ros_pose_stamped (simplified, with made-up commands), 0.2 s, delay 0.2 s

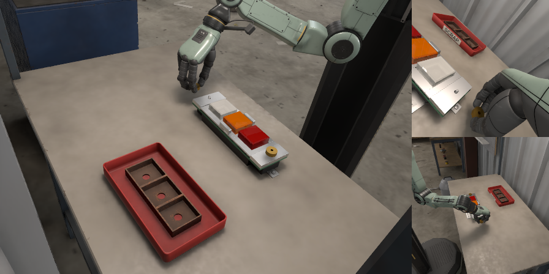R 403 -329 58, 0 -1 -100, 100 -3 0, 19, tips 20 37 148, 31 75 150, 8 76 150, -13 49 71. Base. Camera 1071 214 597, -61 -44 -65, -65 75 10
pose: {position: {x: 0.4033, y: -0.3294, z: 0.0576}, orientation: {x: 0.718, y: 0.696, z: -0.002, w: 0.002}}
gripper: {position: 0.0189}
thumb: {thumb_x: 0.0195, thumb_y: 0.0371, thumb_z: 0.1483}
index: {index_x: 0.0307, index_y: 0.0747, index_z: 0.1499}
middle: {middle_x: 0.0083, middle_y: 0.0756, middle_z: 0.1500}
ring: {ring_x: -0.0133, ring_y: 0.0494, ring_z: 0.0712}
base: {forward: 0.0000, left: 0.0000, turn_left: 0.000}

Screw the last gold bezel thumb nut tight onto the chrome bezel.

pose: {position: {x: 0.4157, y: -0.2776, z: 0.0844}, orientation: {x: 0.718, y: 0.696, z: -0.001, w: 0.000}}
gripper: {position: 0.0036}
thumb: {thumb_x: 0.0204, thumb_y: 0.0481, thumb_z: 0.1453}
index: {index_x: 0.0297, index_y: 0.0686, index_z: 0.1479}
middle: {middle_x: 0.0073, middle_y: 0.0696, middle_z: 0.1470}
ring: {ring_x: -0.0133, ring_y: 0.0504, ring_z: 0.0682}
